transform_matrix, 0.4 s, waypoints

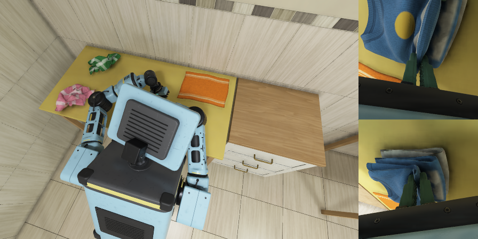R 457 50 890, 25 -41 -88, 5 91 -41, 8. L 564 49 889, -14 -41 -90, -3 91 -41, 7. Base. Camera 66 -186 1787, 41 12 -90, 27 -96 -1
right matrix: -0.966 0.055 0.254 0.457 -0.056 0.911 -0.408 0.050 -0.254 -0.408 -0.877 0.890; gripper: 0.008
left matrix: -0.989 -0.032 -0.144 0.564 0.030 0.913 -0.407 0.049 0.145 -0.406 -0.902 0.889; gripper: 0.007
base: 0.000 0.000 0.000

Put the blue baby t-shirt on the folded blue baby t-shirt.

right matrix: -0.964 0.057 0.259 0.458 -0.049 0.922 -0.385 0.056 -0.261 -0.384 -0.886 0.888; gripper: 0.007
left matrix: -0.989 -0.032 -0.145 0.565 0.026 0.923 -0.384 0.056 0.146 -0.384 -0.912 0.887; gripper: 0.004
